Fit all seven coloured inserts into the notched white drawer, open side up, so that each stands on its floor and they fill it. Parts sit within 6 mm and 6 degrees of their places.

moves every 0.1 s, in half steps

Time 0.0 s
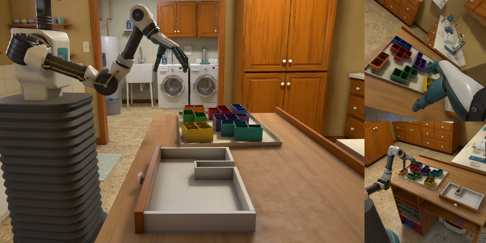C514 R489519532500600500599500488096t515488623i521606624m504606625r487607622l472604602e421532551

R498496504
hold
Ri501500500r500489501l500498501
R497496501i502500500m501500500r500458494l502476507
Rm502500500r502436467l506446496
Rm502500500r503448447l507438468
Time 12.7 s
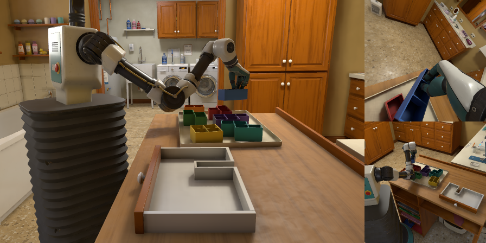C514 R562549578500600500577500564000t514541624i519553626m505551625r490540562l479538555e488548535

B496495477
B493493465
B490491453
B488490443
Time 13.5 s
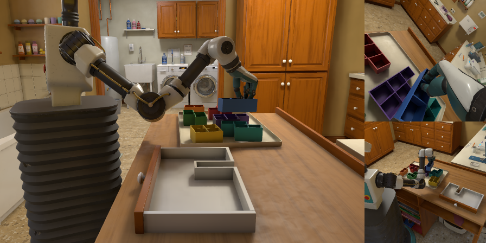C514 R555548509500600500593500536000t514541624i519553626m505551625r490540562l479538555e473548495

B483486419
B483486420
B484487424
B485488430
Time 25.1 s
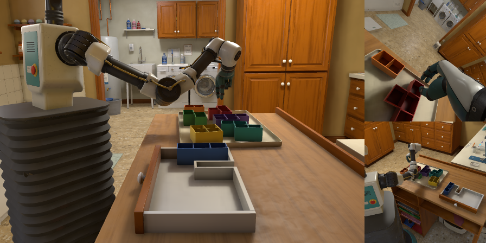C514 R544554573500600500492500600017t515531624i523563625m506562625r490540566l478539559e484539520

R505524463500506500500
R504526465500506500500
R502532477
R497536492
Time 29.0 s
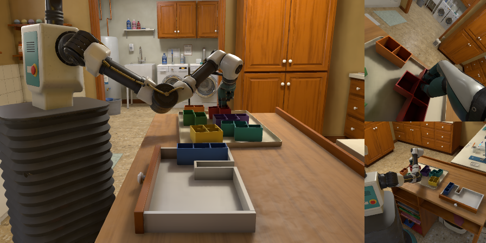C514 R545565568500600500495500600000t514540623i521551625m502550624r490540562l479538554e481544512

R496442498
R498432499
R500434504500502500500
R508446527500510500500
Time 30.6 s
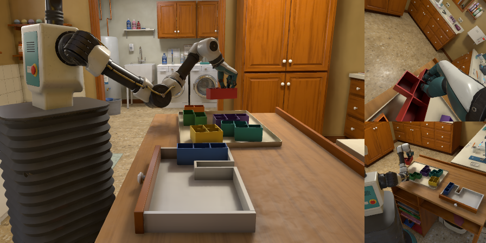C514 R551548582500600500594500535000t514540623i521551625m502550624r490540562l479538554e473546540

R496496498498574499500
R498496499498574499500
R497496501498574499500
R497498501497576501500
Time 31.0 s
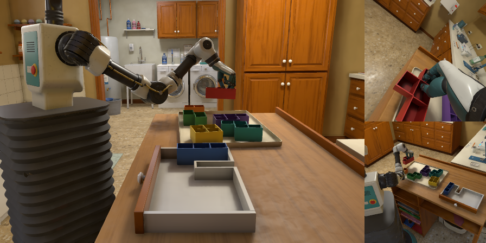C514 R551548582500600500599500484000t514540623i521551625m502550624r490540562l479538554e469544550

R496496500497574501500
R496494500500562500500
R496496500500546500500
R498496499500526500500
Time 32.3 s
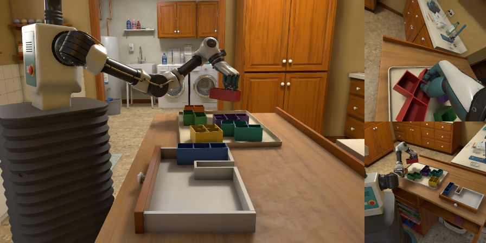C514 R553548564500600500579500439000t514540623i521551625m502550624r490540562l479538554e469536549

B493498446
B492497439
B491497432
B491497427
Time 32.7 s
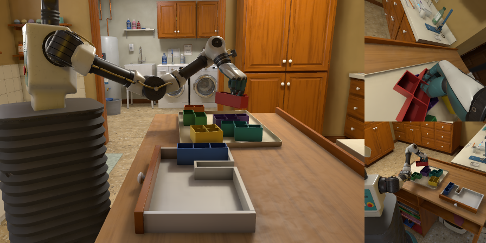C514 R554548528500600500567500425000t514540623i521551625m502550624r490540562l479538554e469536530

B490497422
B489496418
B489496416
B489496414
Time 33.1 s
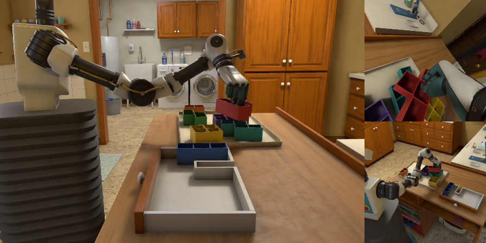C514 R545548482500600500547500412000t514540623i521551625m502550624r490540562l479538554e462536504

B489497415
B489497417
B489496418
B490496421
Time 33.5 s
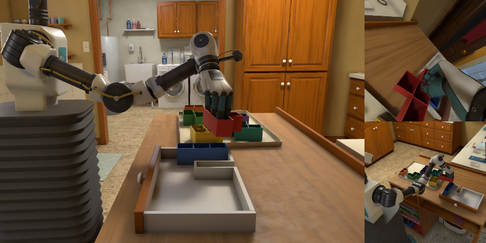C514 R524548439500600500525500403000t514540623i521551625m502550624r490540562l479538554e450536480

B490497425
B491497430
B492497438
B493497445
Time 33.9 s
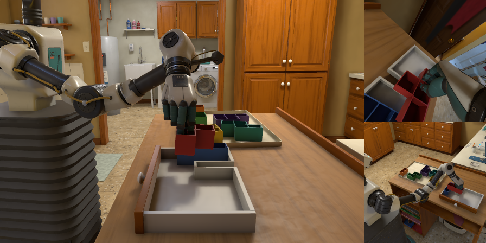C514 R500548408500600500505500400000t514540623i521551625m502550624r490540562l479538554e435536462

B493498452
B495498462
B496499471
B498499479
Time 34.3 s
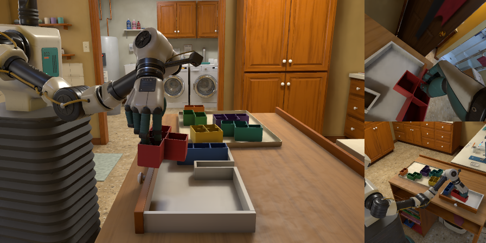C514 R485548393500600500495500400000t514540623i521551625m502550624r490540562l479538554e424536453

B499500489
hold
hold
hold
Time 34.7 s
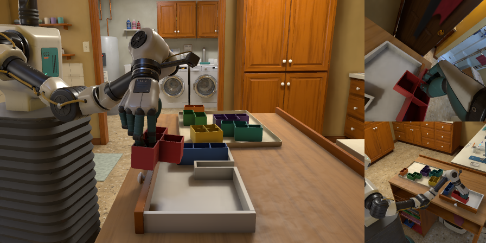C514 R484548392500600500494500400000t514540623i521551625m502550624r490540562l479538554e423536452

hold
R500496504
R512496512498492495500
R526494520495486491500
R534496526496482489500
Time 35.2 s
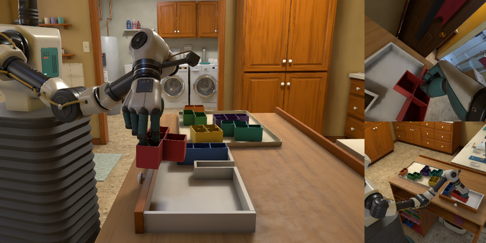C514 R486548393503600499498499400000t514540623i521551625m502550624r490540562l479538554e423537453

R533498523496482489500
R521510516497488492500
R508524508
R498530504
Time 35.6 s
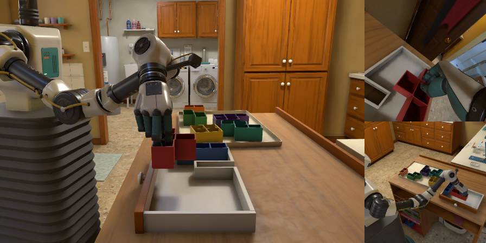C514 R492550396508600497507497400000t514540623i521551625m502550624r490540562l479538554e422539456

R497530503
R497520501
R499508502
R499500502
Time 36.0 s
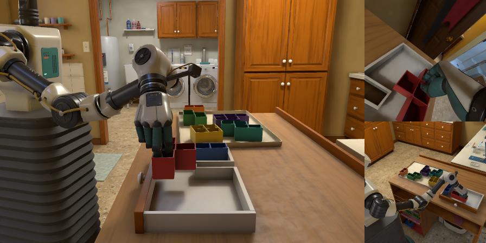C514 R492555396508600497506497400000t514540623i521551625m502550624r490540562l479538554e421542456

hold
hold
R497496503
hold
hold
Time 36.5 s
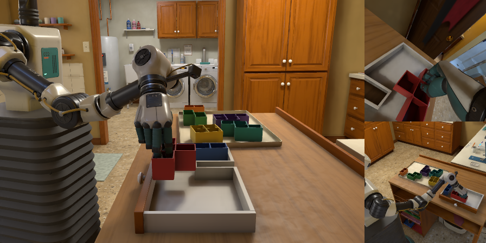C514 R491556396508600497506497400000t514540623i521551625m502550624r490540562l479538554e421542456

hold
hold
hold
R497496501
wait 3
R497496503
R496502500
R496504500
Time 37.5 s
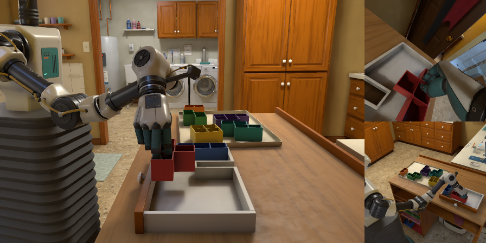C514 R491557396508600497506497400000t514540623i521551625m502550624r490540562l479538554e420542456

R497504501
R498502504
R498504504
R498504504
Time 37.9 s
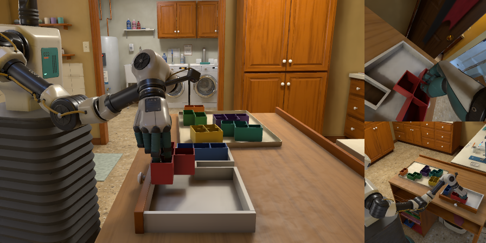C514 R491558396508600497506497400000t514540623i521551625m502550624r490540562l479538554e420543456

R497502503
R497502503
R497502503
R497504503
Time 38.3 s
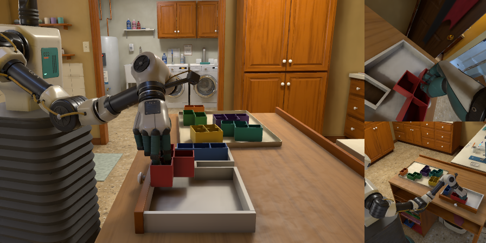C514 R491560396508600497506497400000t514540623i521551625m502550624r490540562l479538554e419544456

R498506504
R498508504
R497508503
R497508503
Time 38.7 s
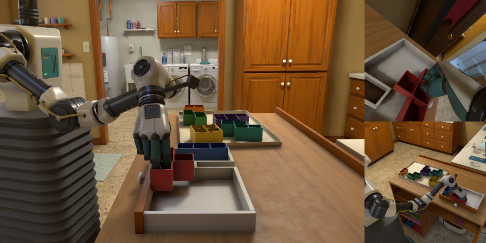C514 R490562396508600497506497400000t514540623i521551625m502550624r490540562l479538554e418545456

R497506503
R497508503
R497508503
R497510503
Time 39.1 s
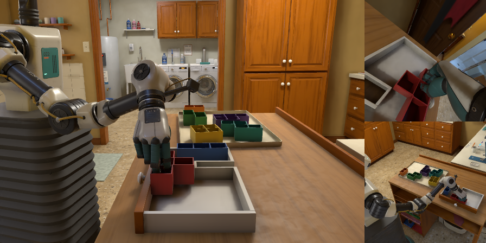C514 R490564396508600497506497400000t514540623i521551625m502550624r490540562l479538554e418546457

R497508503
R497508503
R497508503
R497506503
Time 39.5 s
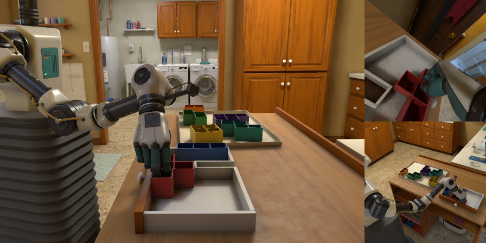C514 R490567396508600497506497400000t514540624i521551625m502550624r490540562l479538554e417547457

hold
R498496504
R497496501
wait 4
Rt504524489i499487494m503490495
Rt502511496i499494498m501496498
Rt500499500i500501500m500501500
Rt500497500i500503500m499503500
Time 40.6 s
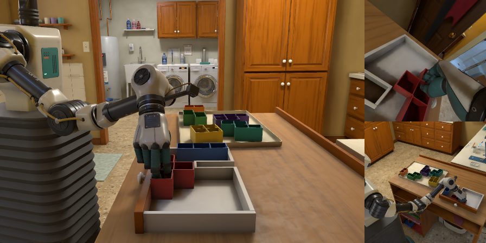C514 R490567396508600497506497400000t514539624i521552626m502551624r490540562l479538554e417547457

Rt500496500i500506501m499505500
R497496503t500492500i500511501m499510501r500500502l500500501
Ri501509499m502512501l500500502
Rt500496500m505512501l500501504
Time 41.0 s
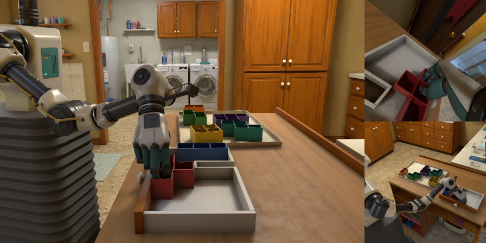C514 R490567396508600497506497400014t514532624i522561626m501560625r490540563l479538555e417548457

Ri502501499r500500502
R499486502m503501500r500500502l500501503
R499472502
R499456502m500496500
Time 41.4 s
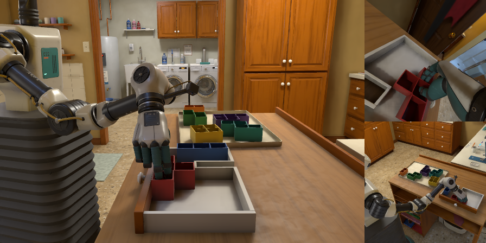C514 R490565396508600497506497400018t514531624i524563625m506565625r490540565l479539559e417547457

R498446504
R494448513500494500500
R493456525501486503500
R488468543500476504500
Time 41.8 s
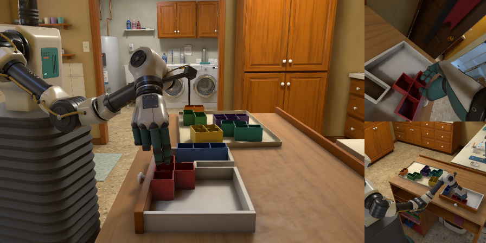C514 R489556398507600498511497401017t514531624i524563625m506563625r490540566l479539559e419545457

R485476555500470504500
R482486562502468505500
R482490562501466507500
R482492560499466506500
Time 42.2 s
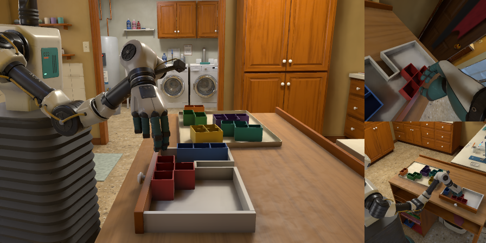C514 R486553409504600500532498405017t514531624i524562625m506563625r490540566l479539559e417550462

R482494560499466506500
R485494555500470504500
R488494543500476504500
R491496526501486503500
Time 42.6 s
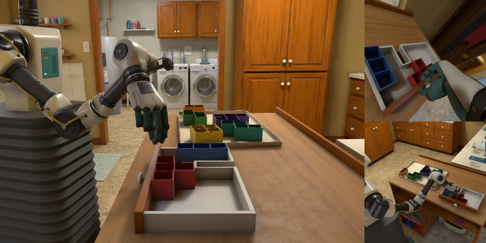C514 R484552420501600500551499414017t514531624i524562625m506563625r490540566l479539559e415553469

hold
hold
hold
hold
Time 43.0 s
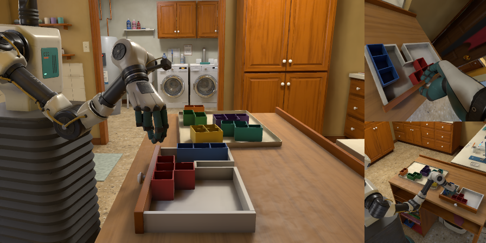C514 R483552421500600500553500415017t514531624i524562625m506563625r490540566l479539559e415554469

B500500501
B500500507
B500500516
B500500526
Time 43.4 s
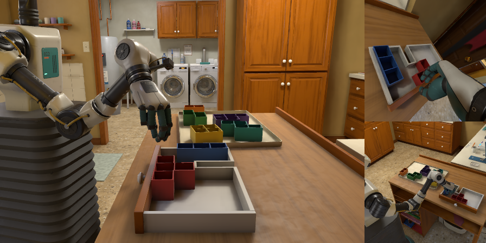C514 R486552425500600500556500417017t514531624i524562625m506563625r490540566l479539559e416554471

B500500535
B501500544
B501500553
B500500561
